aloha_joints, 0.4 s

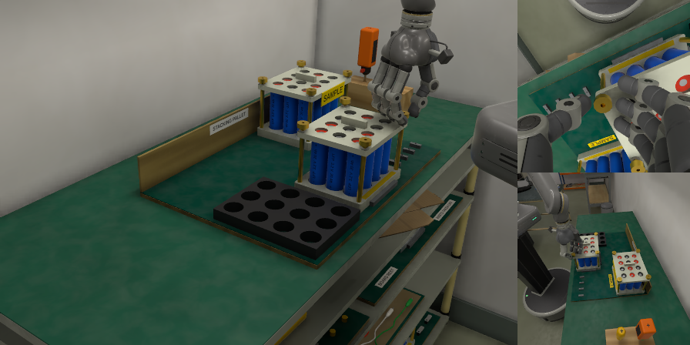R joints -24 25 -29 127 12 38 -119, 480 -17 175, 0 0 -100, 6 100 0, 31, tips 0 -28 176, 30 26 178, 0 26 178, -30 26 178. Torso joints 838. Base. Camera -393 843 623, 77 -45 -45, -50 -87 2
[-0.415, 0.433, -0.511, 2.211, 0.216, 0.670, -2.072, 0.20, 0.000, -0.028, 0.176, 0.030, 0.026, 0.178, 0.000, 0.026, 0.178, -0.030, 0.026, 0.178, 0.838, 0.000, 0.000, 0.000]

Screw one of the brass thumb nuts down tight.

[-0.221, 0.399, -0.293, 2.212, 0.055, 0.642, -2.776, 0.13, 0.000, -0.022, 0.176, 0.030, 0.020, 0.178, 0.000, 0.020, 0.178, -0.030, 0.021, 0.178, 0.838, 0.000, 0.000, 0.000]
